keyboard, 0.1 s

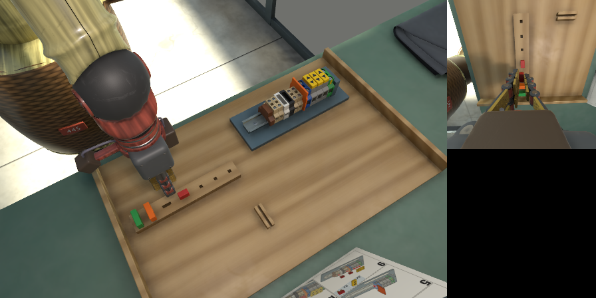R -135 544 239, 1 100 -1, 51 -1 -86, 11. Camera 644, -4 87 50, 100 5 0

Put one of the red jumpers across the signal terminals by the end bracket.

> d19 r7 w17 x11
